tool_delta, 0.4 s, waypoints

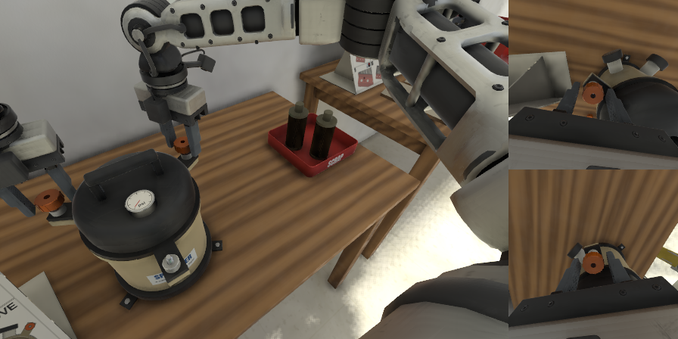R -139 308 380, 0 100 0, 89 0 -46, 48. L -323 310 245, 0 100 0, 86 0 51, 48. Base. Camera 508, 0 70 71, 100 0 0

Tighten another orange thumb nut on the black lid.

R500500500500500388500 L500500500500500397500 B500500500
